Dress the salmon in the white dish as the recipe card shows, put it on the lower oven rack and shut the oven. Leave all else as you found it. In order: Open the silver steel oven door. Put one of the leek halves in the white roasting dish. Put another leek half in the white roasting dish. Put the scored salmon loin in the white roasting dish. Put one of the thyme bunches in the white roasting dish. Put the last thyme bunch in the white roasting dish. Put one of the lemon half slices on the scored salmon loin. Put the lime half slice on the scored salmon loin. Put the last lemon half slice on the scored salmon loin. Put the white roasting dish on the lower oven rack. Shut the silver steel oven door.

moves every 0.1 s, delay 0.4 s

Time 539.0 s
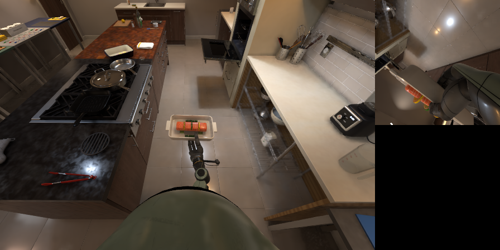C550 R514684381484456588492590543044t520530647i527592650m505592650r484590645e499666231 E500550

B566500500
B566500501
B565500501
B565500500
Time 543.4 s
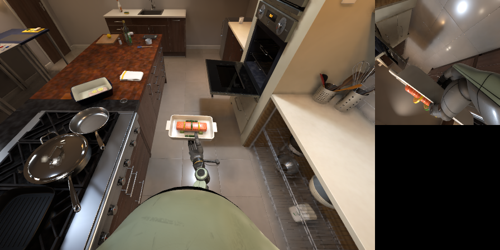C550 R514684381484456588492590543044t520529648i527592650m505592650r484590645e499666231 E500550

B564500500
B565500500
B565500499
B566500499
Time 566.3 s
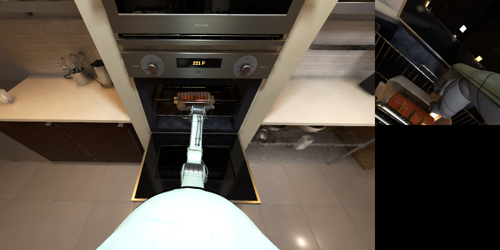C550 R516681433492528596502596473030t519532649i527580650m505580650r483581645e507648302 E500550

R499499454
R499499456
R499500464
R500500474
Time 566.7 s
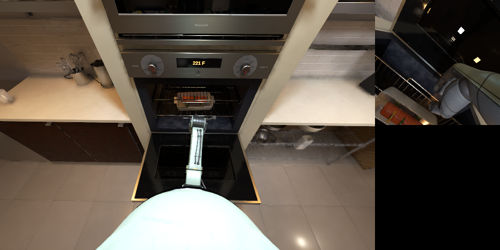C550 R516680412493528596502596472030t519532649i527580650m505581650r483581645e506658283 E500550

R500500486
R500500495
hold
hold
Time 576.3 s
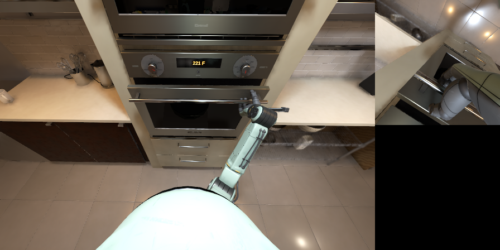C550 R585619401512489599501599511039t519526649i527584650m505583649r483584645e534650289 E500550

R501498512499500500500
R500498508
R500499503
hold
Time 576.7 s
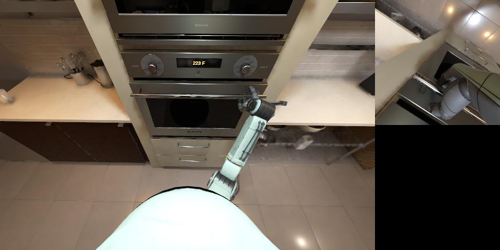C550 R585618408512490599501599510036t519529649i527584650m505584650r483584645e536646294 E500550

hold
R499500500
R499500500
R499501492t500496500i500504500m500503500r500504500
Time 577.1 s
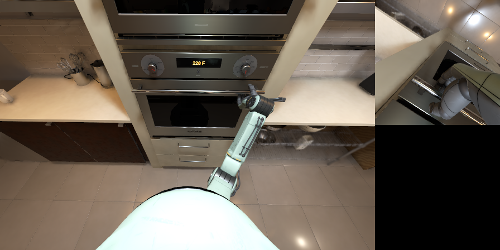C550 R585617412512491599501600509036t519529649i527584650m505584650r483584645e536645296 E500550

R498502481t500493500i500507500m500507500r500507500
R496503467t500490500i500510500m500510500r500510500
R494504457t500491500i500509500m500509500r500509500
R494509452
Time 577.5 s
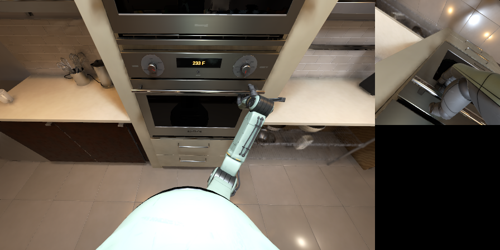C550 R585617412512491599501600509036t519529649i527584650m505584650r483584645e536645297 E500550

R494514451
R494517453
R494517456
R495514464
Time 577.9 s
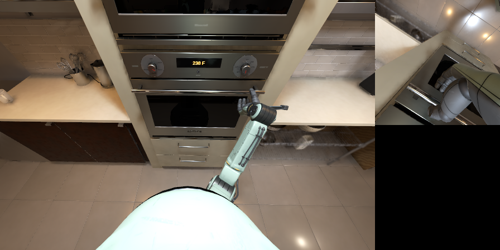C550 R584619398512491599501600509055t519520649i527593650m505593650r483594645e534650288 E500550

R496510474
R498506485
hold
R500501500
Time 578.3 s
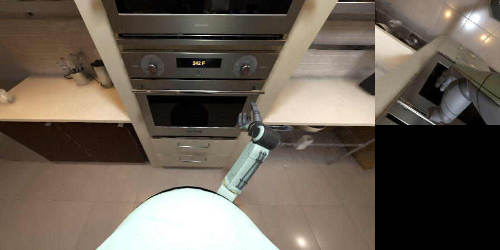C550 R581626377512491599501600509060t519517649i527596650m505596650r483596645e527659272 E500550

hold
hold
hold
hold
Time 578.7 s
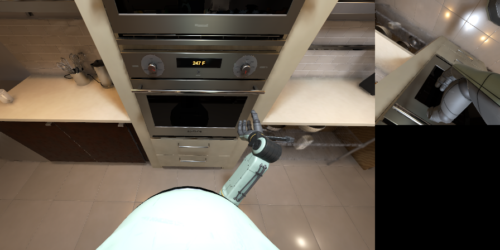C550 R580629370512491599501600509060t519517649i527596650m505596650r483596645e524661266 E500550

hold
hold
hold
hold
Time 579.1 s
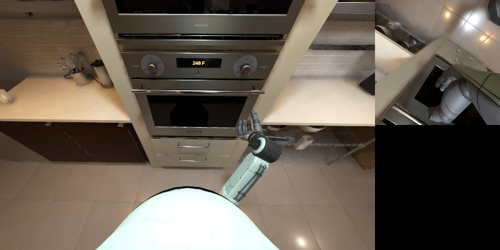C550 R580629370512491599501600509060t519517649i527596650m505596650r483596645e524661266 E500550

hold
hold
hold
hold
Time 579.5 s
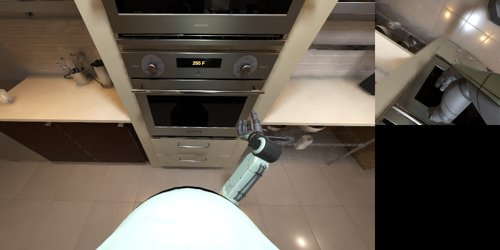C550 R580629370512491599501600509060t519517649i527596650m505596650r483596645e524661266 E500550

hold
hold
hold
hold
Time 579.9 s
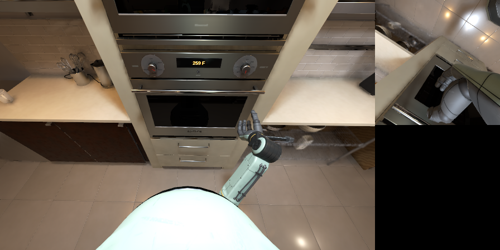C550 R580629370512491599501600509060t519517649i527596650m505596650r483596645e524661266 E500550

hold
hold
hold
hold
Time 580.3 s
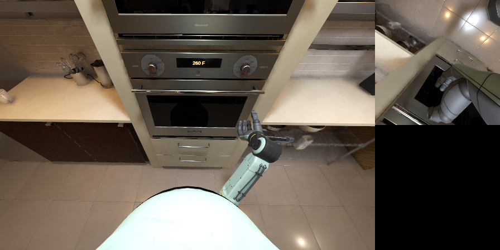C550 R580629370512491599501600509060t519517649i527596650m505596650r483596645e524661266 E500550

done
